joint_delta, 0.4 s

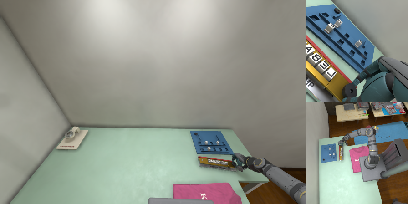R joints 99 62 51 100 -35 17 -35, 385 -352 846, 0 0 -100, 99 -12 0, 17, tips 13 17 105, 13 56 105, 6 38 58. Torso joints 587. Base. Camera 27 161 1576, 81 3 -58, 3 -100 0

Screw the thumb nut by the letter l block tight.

R500500500500500500500492t485506500i515494500m500500500 B500500500
